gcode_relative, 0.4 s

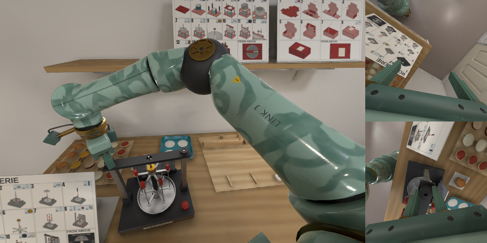R 443 72 1215, 0 0 -100, 97 25 0, 28. L 449 601 1352, 0 0 -100, -1 100 0, 110. Base. Head -25 34. Camera 107 -36 1544, 76 -35 -55, -42 -91 0

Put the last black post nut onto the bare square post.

T1 G91 G1 X0.1 Y0.2 Z0.0 A-0.1 B0.0 C-0.5 S39.7
